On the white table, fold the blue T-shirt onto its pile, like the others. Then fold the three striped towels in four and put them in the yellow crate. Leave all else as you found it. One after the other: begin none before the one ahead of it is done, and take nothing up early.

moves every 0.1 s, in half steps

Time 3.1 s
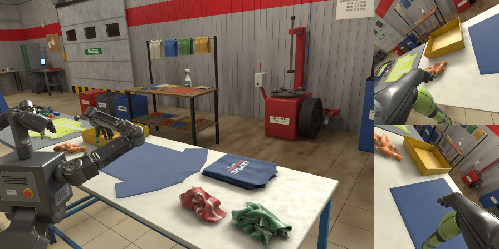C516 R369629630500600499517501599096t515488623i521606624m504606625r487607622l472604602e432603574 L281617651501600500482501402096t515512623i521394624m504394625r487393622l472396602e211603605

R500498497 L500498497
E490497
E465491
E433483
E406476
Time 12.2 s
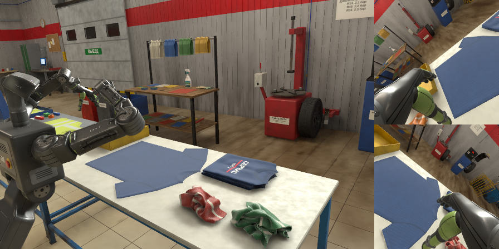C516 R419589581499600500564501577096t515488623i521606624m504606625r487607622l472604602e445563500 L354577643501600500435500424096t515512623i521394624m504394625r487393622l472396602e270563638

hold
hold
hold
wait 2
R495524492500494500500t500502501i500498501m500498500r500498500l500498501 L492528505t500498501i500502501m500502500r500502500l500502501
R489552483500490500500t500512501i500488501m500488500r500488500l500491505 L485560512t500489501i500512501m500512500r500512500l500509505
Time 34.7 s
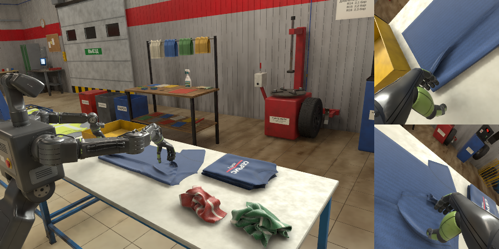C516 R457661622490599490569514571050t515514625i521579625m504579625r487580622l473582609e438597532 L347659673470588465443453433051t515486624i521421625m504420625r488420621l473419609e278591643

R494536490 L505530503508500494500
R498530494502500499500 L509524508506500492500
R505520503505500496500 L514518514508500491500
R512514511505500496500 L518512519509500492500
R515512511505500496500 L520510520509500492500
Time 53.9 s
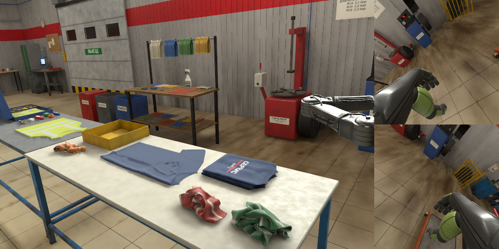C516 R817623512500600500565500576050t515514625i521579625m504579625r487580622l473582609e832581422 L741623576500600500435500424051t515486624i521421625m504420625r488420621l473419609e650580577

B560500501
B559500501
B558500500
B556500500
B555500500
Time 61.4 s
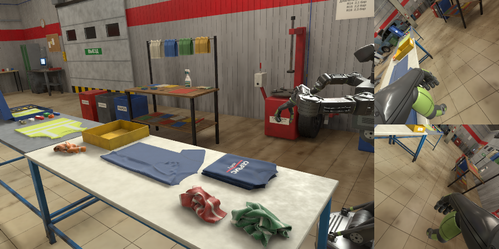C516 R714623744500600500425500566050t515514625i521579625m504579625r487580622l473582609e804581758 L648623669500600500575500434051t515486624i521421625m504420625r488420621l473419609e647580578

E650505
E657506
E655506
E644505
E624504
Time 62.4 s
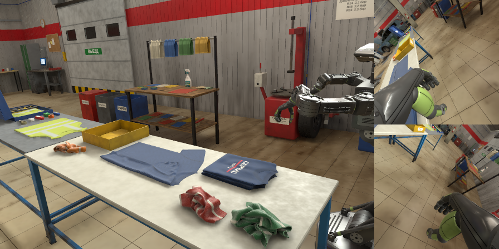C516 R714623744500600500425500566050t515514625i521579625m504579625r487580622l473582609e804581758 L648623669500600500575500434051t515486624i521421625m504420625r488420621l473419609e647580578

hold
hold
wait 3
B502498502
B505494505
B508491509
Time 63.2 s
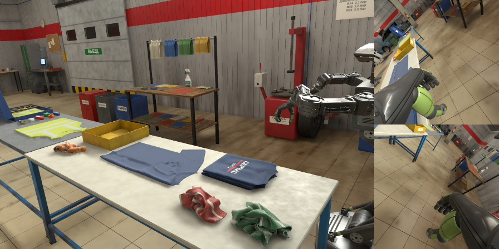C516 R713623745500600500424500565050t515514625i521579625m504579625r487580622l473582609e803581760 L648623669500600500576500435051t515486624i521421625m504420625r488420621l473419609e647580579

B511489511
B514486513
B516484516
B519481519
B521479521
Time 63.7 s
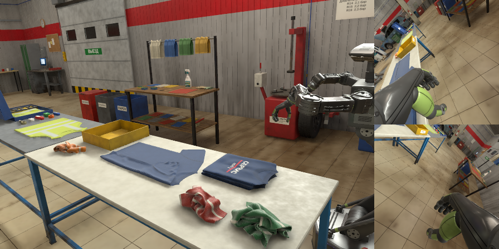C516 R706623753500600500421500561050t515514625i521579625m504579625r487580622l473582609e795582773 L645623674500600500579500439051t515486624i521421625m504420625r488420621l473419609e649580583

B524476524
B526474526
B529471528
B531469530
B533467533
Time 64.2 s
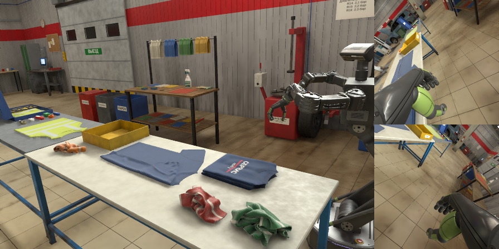C516 R692623767500600500415500552050t515514625i521579625m504579625r487580622l473582609e778582796 L639623682500600500585500447051t515486624i521421625m504420625r488420621l473419609e653580593

B535465535
B538463537
B540461539
B541460541
B543458543
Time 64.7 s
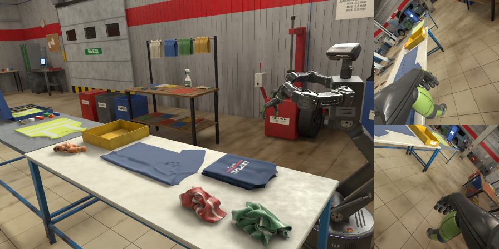C516 R670623784500600500408500540050t515514625i521579625m504579625r487580622l473582609e751582825 L630623693500600500592500460051t515486624i521421625m504420625r488420621l473419609e656580606

B545457544
B546455545
B548454546
B549453548
B550452549
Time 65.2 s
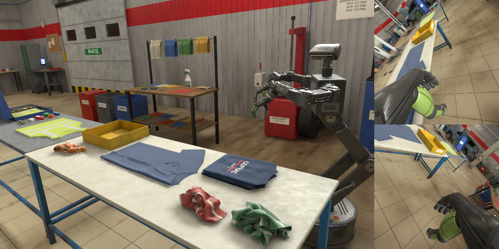C516 R640623801500600500403500523050t515514625i521579625m504579625r487580622l473582609e713581855 L617623703500600500597500477051t515486624i521421625m504420625r488420621l473419609e658580622

B551450550
B552450551
B553450552
B553449552
B553448552
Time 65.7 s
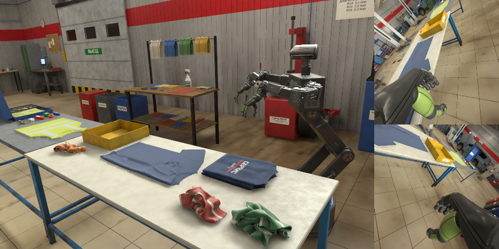C516 R603623812500600500400500503050t515514625i521579625m504579625r487580622l473582609e664582880 L600623712500600500600500497051t515486624i521421625m504420625r488420621l473419609e656580641

B554449552
B554449552
B554448553
B554448553
B555448553
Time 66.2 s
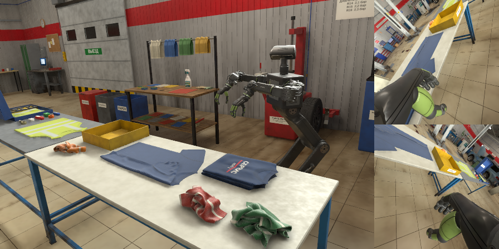C516 R564623816500600500401500483050t515514625i521579625m504579625r487580622l473582609e610582895 L581623718500600500599500517051t515486624i521421625m504420625r488420621l473419609e651580659

B554449552
B552449551
B551450550
B551451550
B551452549
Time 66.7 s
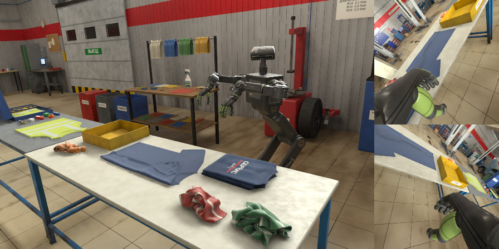C516 R527623813500600500407500464050t515514625i521579625m504579625r487580622l473582609e556581899 L562623720500600500593500536051t515486624i521421625m504420625r488420621l473419609e642580675

B549454547
B547455546
B546455545
B544456544
B543458542
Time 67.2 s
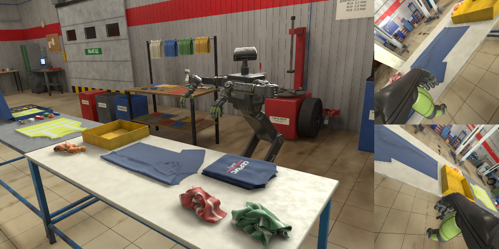C516 R493623803500600500415500448050t515514625i521579625m504579625r487580622l473582609e507581893 L545623718500600500586500552051t515486624i521421625m504420625r488420621l473419609e631580688

B541461540
B539462539
B536464537
B535465534
B533467532
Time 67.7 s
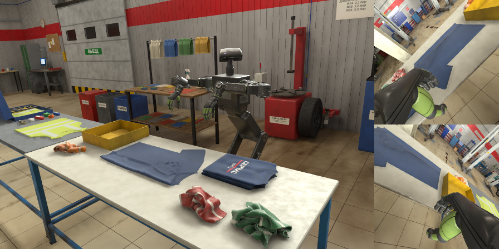C516 R468623791500600500423500436050t515514625i521579625m504579625r487580622l473582609e469581882 L531623714500600500577500564051t515486624i521421625m504420625r488420621l473419609e621580697

B531469530
L502498500 B528472528
B525475526
B523477524
B521479521
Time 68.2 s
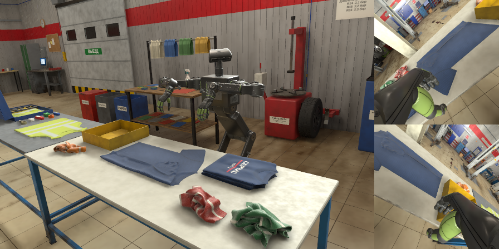C516 R451623780500600500430500429050t515514625i521579625m504579625r487580622l473582609e442581871 L522623710500600500570500571051t515486624i521421625m504420625r488420621l473419609e613580703

B518482517
B515485515
B512487513
B510489510
B507492507
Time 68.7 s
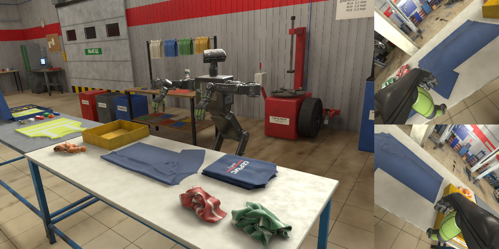C516 R442623774500600500434500425050t515514625i521579625m504579625r487580622l473582609e428581864 L517623708500600500566500575051t515486624i521421625m504420625r488420621l473419609e608580706

B505495505
hold
hold
hold
hold
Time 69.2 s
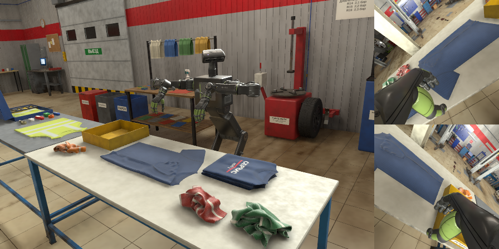C516 R441623772500600500435500424050t515514625i521579625m504579625r487580622l473582609e426581863 L517623707500600500565500576051t515486624i521421625m504420625r488420621l473419609e608580706

hold
hold
E494501
E472502
E440504
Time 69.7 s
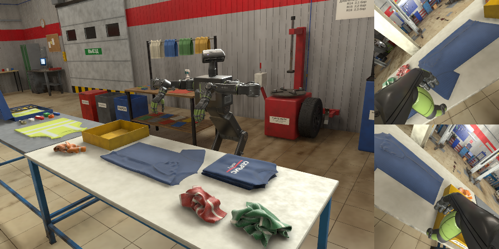C516 R441623772500600500435500424050t515514625i521579625m504579625r487580622l473582609e426581862 L517623707500600500565500576051t515486624i521421625m504420625r488420621l473419609e608580706

E407506
E382507
E371508
E376507
E396506
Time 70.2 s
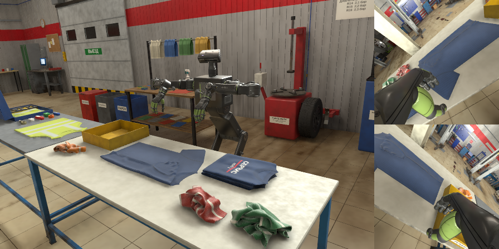C516 R441623772500600500435500424050t515514625i521579625m504579625r487580622l473582609e426581862 L517623707500600500565500576051t515486624i521421625m504420625r488420621l473419609e608580706

E429504
hold
hold
hold
hold
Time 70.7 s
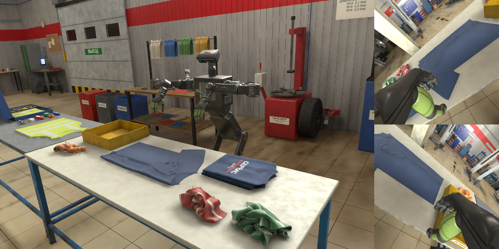C516 R441623772500600500435500424050t515514625i521579625m504579625r487580622l473582609e426581862 L517623707500600500565500576051t515486624i521421625m504420625r488420621l473419609e608580706

hold
hold
R499500498t500502500i500499500m500499500r500499500 L502502499t500499500i500501500m500501500r500501500
R483518486t500505499i500498500r500496500l500496500 L501518492500504500500t500496500i500502500r500502500l500502500
R465538472t501516497i500492499m500495499 L497538481500508500500t500488499i500505500m500503500
R456548464t500506499i500496499m500498499 L496546477500508500500t500495500i500502500m500501500l500501500
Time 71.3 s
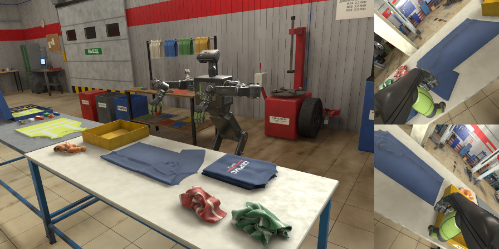C516 R436629768500600500435500424036t516524623i521574625m504576625r487577622l473578609e426584861 L516629704500600500568500573041t515479624i521424625m504422625r488422621l473420609e608582706

R455546462t501515497i500491499m500494499 L498546476500508500500t500502500i500499500m500501500
R456544464t499493502i500502501m500500501 L498548476500508500500
R457546466t499492502m500500501 L499548477501508502500
R457546466 L497544479500508503500
R456546464e501516470 L496546477498508501500
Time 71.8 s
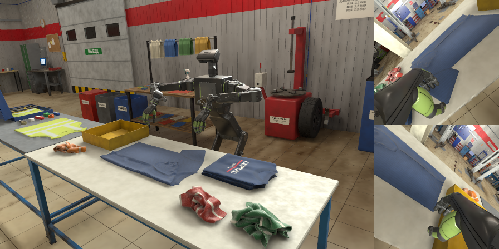C516 R423642757500600501435501424041t515519625i521575626m504575625r487576622l473578609e426590854 L515642697500600500574500568045t515483624i521423625m504423625r488422621l473420609e610588706

R456546464e501512467 L496546477500508500500
R456546464 L496546477500508500500e494516500
R457544466 L498546476500508500500e494514500
R456540464 L496544474498508501500e493508498
R457548466 L497550479500508500500e490514498
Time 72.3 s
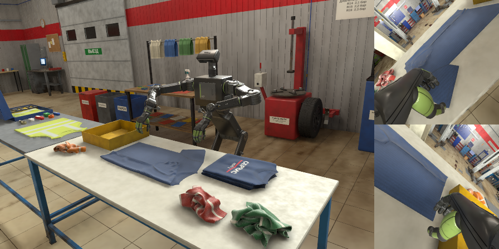C516 R411656747500600501435501424041t515519625i521575626m504575625r487576622l473578609e427594844 L514656690501600500579500562046t515483624i521423625m504423625r488422621l473420609e609592706

R456544464 L496544477498508501500
R456542464 L496544477498508501500
R460542469498498501500 L497544479500508500500
R476526481 L500526487
hold
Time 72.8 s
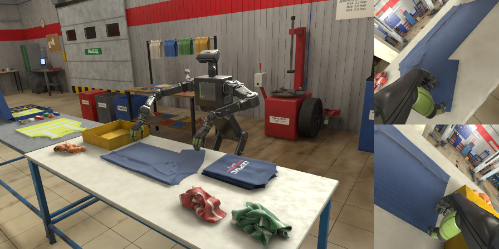C516 R402666739500600501436501424041t515519625i521575626m504575625r487576622l473578609e430600833 L513666684501600500582499557046t515483624i521423625m504423625r488422621l473420609e606596706

R500496503
hold
hold
hold
R500500500 L497498500
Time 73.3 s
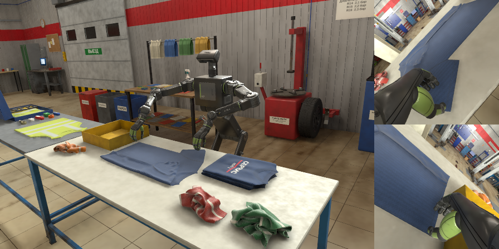C516 R402666739500600500435500424041t515519625i521575626m504575625r487576622l473578609e430600833 L513666684500600500582500557046t515483624i521423625m504423625r488422621l473420609e606596706

R499500498 L497498500
hold
hold
hold
R503508503 L501506502
R504518505 L503514503
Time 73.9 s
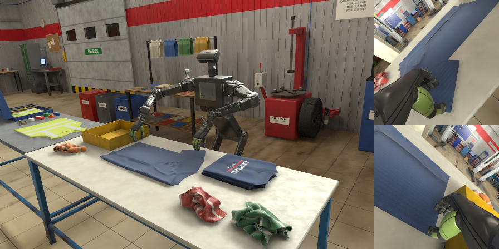C516 R402667739500600500435500424041t515519625i521575626m504575625r487576622l473578609e430600833 L512667684500600500582500557046t515483624i521423625m504423625r488422621l473420609e606596706

R504522505 L504518505
R504520505 L503518503
R504520505 L503518503500502503500
R504518505 L503516503
R503512503 L504508502500500500500
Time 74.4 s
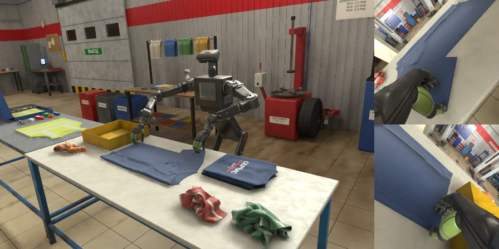C516 R402673740500600500435500424041t515519625i521575626m504575625r487576622l473578609e431604833 L513672684499600500583501556045t515483624i521423625m504423625r488422621l473420609e606599706

R501504502500502500500
hold
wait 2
R501502502 Lt500501501
R501504502m500501500 Lm500499501
hold
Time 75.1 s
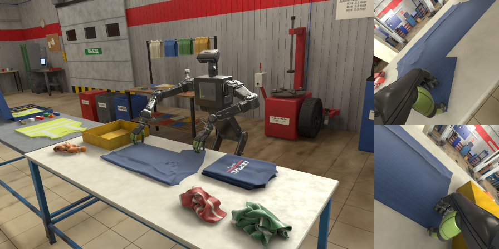C516 R402674740500600500435500424041t515519625i521575626m504575625r487576622l473578609e431604832 L513671685499600500583501556046t515483625i521423625m504423625r488422621l473420609e606599706

Li501500501
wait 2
Rt500506500i500495500m500496500r500494500l500496500 Lt500494500i500507500m500505501r500505500l500504500
Rm500495500 L503508503m500505500
Rt500506500i500494500m500495500r500494500l500496500 Li500507500m500506500r500505500l500504500
Rt500506500i500494500m500495500r500494500l500496500 Lt500494500i500507500m500506500r500505500l500504500
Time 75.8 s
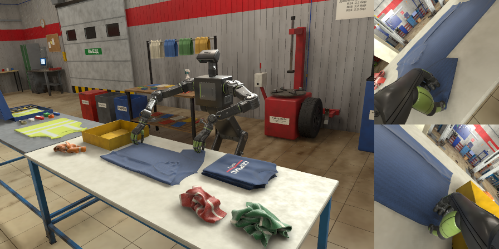C516 R402674740500600500435500424030t515525625i521570626m504570625r487570622l472573609e431604832 L512671684499600500582501557035t515479625i521429626m504428625r488428621l473425609e606599706

Rt500506500i500494500m500495500r500494500l500495500 Lt500494499i500508499m500505500r500505500l500504500
Rt500506499i500494499m500495500r500494500l500495500 Lt500494499i500508499m500505500r500505500l500504500
Rt500506499i500494499m500495500r500494500l500495500 Lt500495500i500507500m500505500r500505500l500504500
Rt500505500i500495500m500495500r500494500l500495500 Lt500496500m500505500r500505500l500505500
Rm500496500r500494500l500494500 Lt500496500i500506500m500505500r500505500l500505500
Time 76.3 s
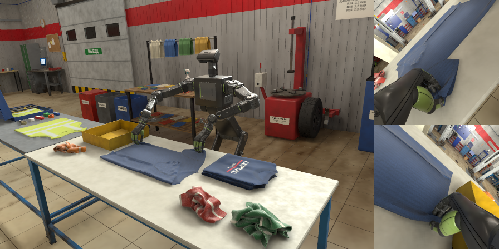C516 R402674740500600500435500424013t515533624i521562625m504562625r487560622l472565609e431604832 L512671684499600500582501557019t515471625i521438626m504437625r488436621l472432609e606599706

Rt500504500i500496500m500496500r500494500l500494500 Lt500495500i500507499m500505500r500505500l500505500
Rt500505500i500495500m500496500r500494500l500494500 Li500507499m500505500r500505500l500506500
Rt500505500i500495500m500496500r500494499l500494500 Lt500495500i500506500m500505500r500505500l500506500
Rt500505500i500495500m500496500r500494499l500494500 Lt500495500i500505500m500504500r500505500l500506500
Rt500506500i500494500m500495501r500494500l500494500 Lt500495500i500506500m500505500r500505500l500506500
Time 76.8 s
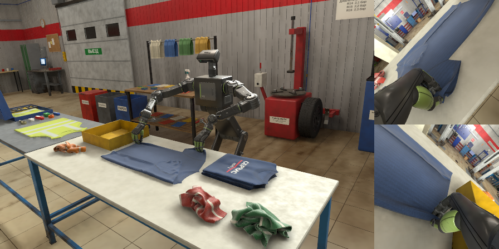C516 R402674740500600500435500424003t515538625i521557626m504556625r487550621l472555610e431604832 L513671684499600500582501557004t515464625i521446626m504444625r488444622l472441610e606599706

Rt500507499i500494499m500495500l501494500 Lt500494500i500506499m500505500r500505500l500506500
Rt500508499i500493499m500494500l501495500 Lt500494499i500507498m500505500r500505500l500506500
Rt500503499i500497499m500493499 Lt500493499m500505500r500505500l500506500
Rm500493499 Lt500497499i499502499m500505500r500505500l501505500
Rt501519493i499490496m501495497 Lt500495499i499503499m500501500
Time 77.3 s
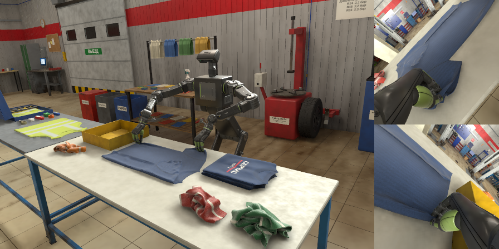C516 R402674739500600500435500424000t515537626i521553626m503550626r487547622l473549610e431604832 L512671684499600500583501556000t515463625i522449626m504450626r488452622l472450610e606599706

Rt503533486i498483493m501493495 Lt502482494i498510497m500504498
Rt505542478i498479490m501490493 L505508503t504469486i498517493m501507496
Ri500478490m501489494 Lt505460479i497522489m501510494
hold
hold
hold
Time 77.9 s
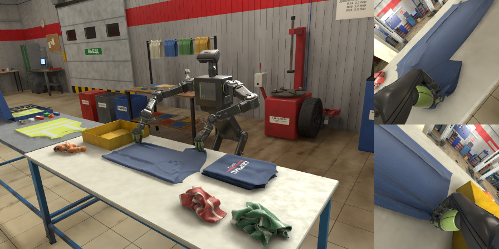C516 R402674740500600500435500424000t515540625i521553626m504552626r487547622l473549610e431604832 L513671684499600500582501557000t515461625i522449626m505449625r488453622l473451610e606599706

hold
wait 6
R505490509 L505490509
R510476515 L507476518
R517478525 L514474525500502500500
R524488537 L523480533
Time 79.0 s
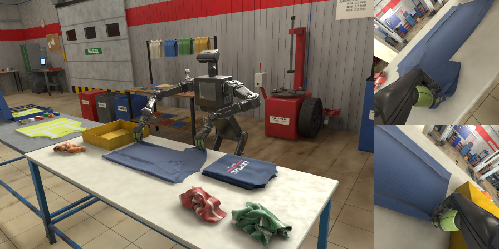C516 R404671742500600500435500424000t515541625i521553626m504552626r487547622l473549610e429603836 L514668687500600500583500556000t515461625i522448626m505449625r488453622l473451610e609597707

R531494542 L527486538500504500500
R532494541e493494541 L527490538
R530496541e494494539 L526490536500504500500
R528496539e496496538 L526490536
R530498538e496492535 L526490536502504499500
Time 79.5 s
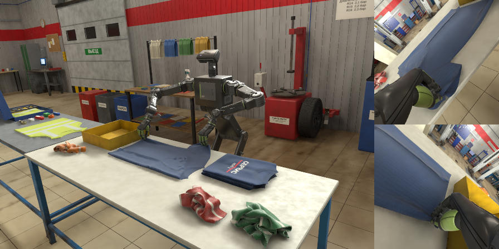C516 R412670753500600500435500424000t515541625i521553626m504552626r487547622l473549610e427601848 L521666697499600500584501554000t515461625i522448626m505449625r488453622l473451610e617596709

R531498539 L526490536502504499500
R531494539 L525486532500504500500
R531494539 L525484529500504500500
R531494536 L523484527500504500500
R531494536 L521484527500504500500
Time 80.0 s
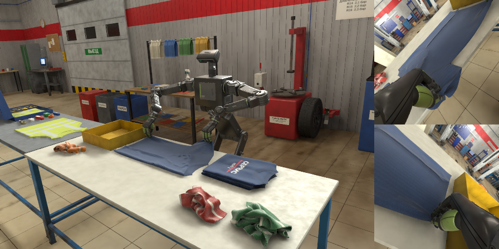C516 R419669762500600500435500424000t515541625i521553626m504552626r487547622l473549610e427600857 L527663705500600500586500551000t515461625i522448626m505449625r488453622l473451610e624595712

R531494536 L522484526500506500500
R531496536 L523484527
R531496536 L523484527500504500500
R530494535 L522484526500504500500
R520494523 L512490516
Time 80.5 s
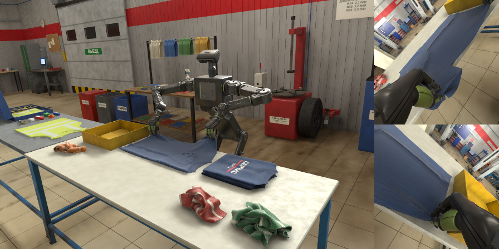C516 R428668773500600500435500424000t515541625i521553626m504552626r487547622l473549610e428600866 L534659712500600500588500547000t515461625i522448626m505449625r488453622l473451610e630593716

R507498508 L504496507
hold
hold
hold
hold
hold
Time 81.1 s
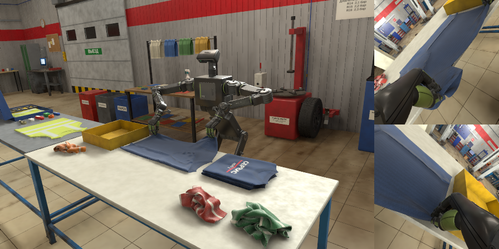C516 R429668774500600500435500424000t515541625i521553626m504552626r487547622l473549610e428600867 L534658713500600500589500546000t515461625i522448626m505449625r488453622l473451610e631593716

hold
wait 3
R500496500 L499494498
R495490494503500497500 L486480483500498500500e487490490
R490484488508500493500 L473466468500494500500e476488484
R485480486509500492500 L466458461500492500500e469490482
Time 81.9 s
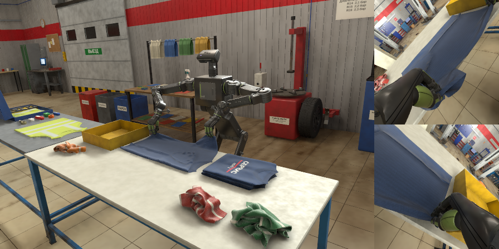C516 R428666772502600503435504424000t515541625i521553626m504552626r487547622l473549610e427599864 L531654709500600500588500548000t515461625i522448626m505449625r488453622l473451610e628591714

R487480485509500492500e495482475 L466458461500490500500e469488482
R487478485508500491500 L466456461498490501500
R487478485509500492500 L466458461497490500500
R487484485509500492500 L464466458499490498500
R486486483509500492500 L461474454500488500500
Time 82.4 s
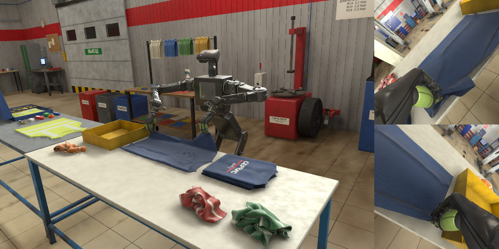C516 R424661768510599512436515425000t515541625i521553626m504552626r487547622l473549610e426595858 L521644698500600500583500556000t515461625i522448626m505449625r488453622l473451610e619588709

R486488483509500492500 L458478451500488500500
R486486483509500492500 L457480453498488501500
R484488485508500493500 L458480454498488501500
R484488485508500493500 L458482454498488501500e449490486
R487494485509500492500 L459494456497488500500e450492488
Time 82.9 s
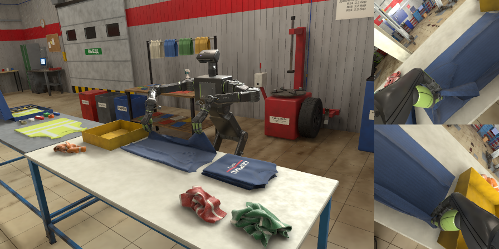C516 R420659764517596520437526427000t515541625i522553626m504552626r487547622l473549610e426594849 L510639684500600500576500565000t515461625i522448626m505449625r488453622l473451610e606587705

R488500486511500491500 L461508457497488500500
R490504488511500491500 L464518458500488500500
R488502486509500492500 L462518456500486500500
R488504486509500492500 L461516454498486501500
R490504488509500492500 L461518457498488501500
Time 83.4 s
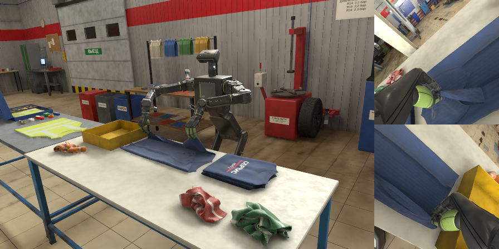C516 R417660760525592529440539430000t515541625i522553626m504552626r487547622l473549610e427594840 L498643672500600500567500574000t515461625i522448626m505449625r488453622l473451610e591589703

R493506492509500492500 L466524463498490501500
R496508495508500493500 L473530468497492500500
R497510497506500495500 L475534471497492500500e453512503
R497508497506500495500e508500475 L474534472498492501500
R497508497506500495500 L472534471498492501500
